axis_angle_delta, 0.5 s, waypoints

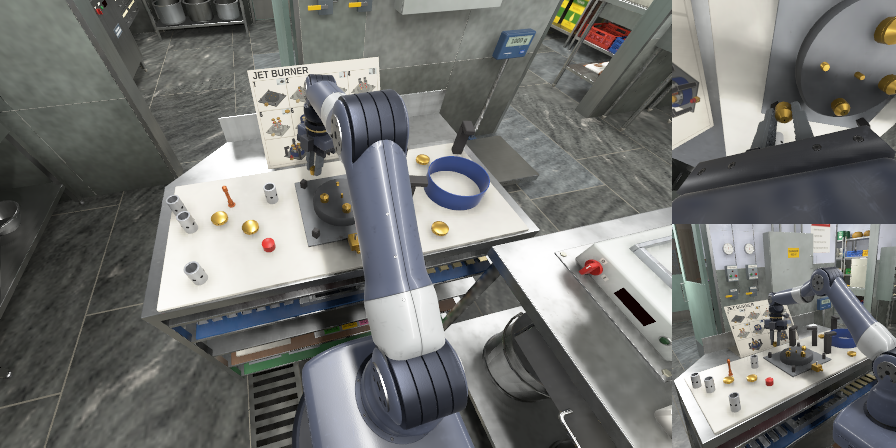R 650 44 95, -7 14 -99, -86 -51 -1, 24. Base. Head -14 52. Camera 15 136 647, 60 -15 -79, -24 -97 0

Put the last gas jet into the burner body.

position: -4.0 -6.1 -0.8; rotation: -0.03 0.00 1.00 12.0; gripper: 0.0
base: 0.0 0.0 0.0
